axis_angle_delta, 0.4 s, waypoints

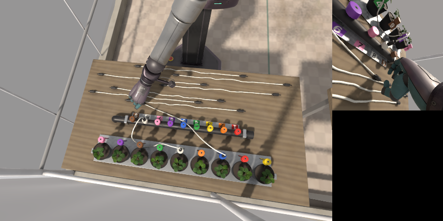R 553 -228 43, -10 -36 -93, 96 -27 0, 9, tips 18 30 107, 17 65 108, 6 43 74, -10 41 66, -22 39 60. Base. Camera 867 10 909, -30 -11 -95, -14 99 -7

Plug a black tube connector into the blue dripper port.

position: 0.4 0.4 -3.2; rotation: -0.68 -0.26 0.68 0.1; gripper: 0.9; thumb: 0.0 -0.1 0.0; index: 0.0 0.0 0.0; middle: 0.0 0.0 -0.1; ring: 0.0 0.0 -0.1; little: 0.1 0.0 -0.1
base: 0.0 -0.1 0.0
